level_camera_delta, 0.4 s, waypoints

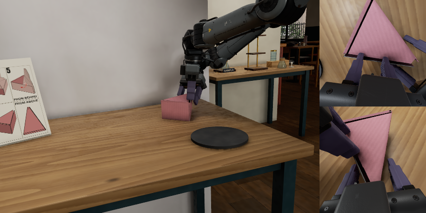R 98 256 1096, -33 71 -62, -88 0 47, 64. L 107 220 1028, -10 99 2, 16 0 99, 40. Base. Camera 306, -1 24 97, 100 6 0

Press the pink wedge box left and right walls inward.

R500500500500500500494 L500500500 B500500500
